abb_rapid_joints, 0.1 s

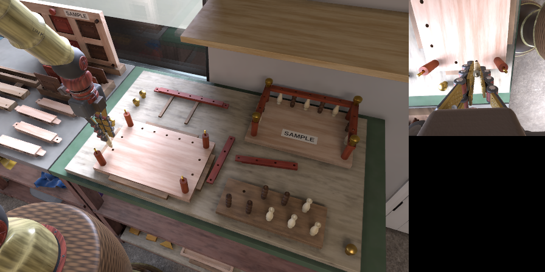R joints 3 4 35 113 -1 29 102, 450 -23 931, 0 -1 -100, -97 26 0, 11. Torso joints 248. Camera -93 -439 1623, 62 11 -77, 11 -99 -5
MoveAbsJ [3.1,3.5,34.5,113.4,-0.6,28.6,102.4], vmax, fine, tool0;
g_MoveTo 11.1;
Set_torso [247.9];

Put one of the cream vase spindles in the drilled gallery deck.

MoveAbsJ [3.0,4.3,35.1,113.1,-0.9,27.6,102.8], vmax, fine, tool0;
g_MoveTo 0.3;
